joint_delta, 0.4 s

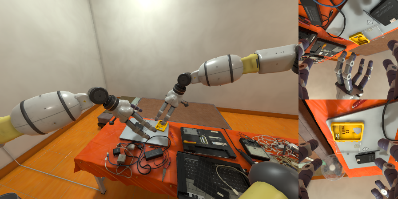R joints -31 132 27 105 -56 46 79, 769 -442 156, 29 24 -93, -64 77 -1, 156, tips 30 -91 234, 29 91 235, -29 91 235, -29 -91 235. L joints 97 14 -84 87 -75 55 70, 710 -233 194, 0 -69 -72, 100 -1 0, 202, tips 30 117 235, 29 -117 234, -29 -117 234, -29 117 234. Torso joints 295. Camera 192 -39 634, 81 -38 -44, -42 -91 0

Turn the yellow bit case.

done
